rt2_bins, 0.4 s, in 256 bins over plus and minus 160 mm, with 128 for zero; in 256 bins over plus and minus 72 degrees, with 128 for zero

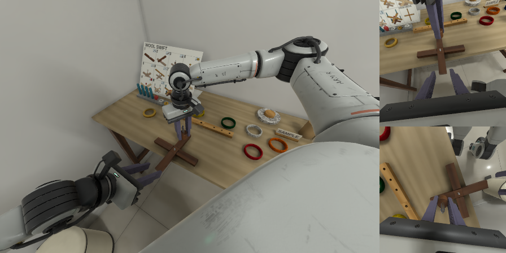R 450 -202 63, 0 0 -100, 3 100 0, 31. L 374 -29 52, 29 -60 -74, -90 -44 0, 46. Base. Head -32 47. Camera 138 -42 489, 58 -36 -73, -52 -85 0

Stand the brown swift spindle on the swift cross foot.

0 116 166 123 128 128 182 214 128 128 128 128 128 128 164 128 128 128 128 128
